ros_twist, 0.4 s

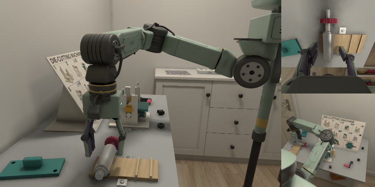R 628 335 842, 0 0 -100, -99 -15 0, 66. Base. Camera 444 753 1118, 21 -94 -28, -97 -22 2

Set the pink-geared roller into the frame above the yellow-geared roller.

twist: {linear: {x: -0.002, y: 0.000, z: -0.053}, angular: {x: 0.00, y: 0.00, z: 0.00}}
gripper: {position: 0.026}
cmd_vel: {linear: {x: 0.000, y: 0.000}, angular: {z: 0.000}}
